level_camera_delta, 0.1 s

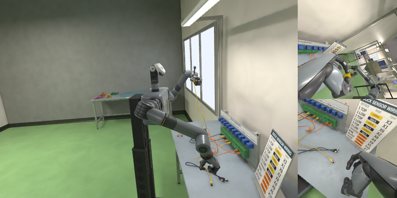R 273 655 947, -32 91 26, 95 31 9, 12, tips 18 26 107, 26 66 109, 6 44 75, -13 40 67. L 363 223 1563, -65 0 -76, -70 -38 60, 1, tips 17 -33 108, 25 -55 110, 6 -45 63, -14 -43 56. Base. Camera 849, -2 22 98, 100 9 0

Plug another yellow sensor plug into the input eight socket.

R500500500500500500501t500500500i500500500m500500499r500500501 L503469502499492502499t502489495i499511493m500500500r500501501 B500500500
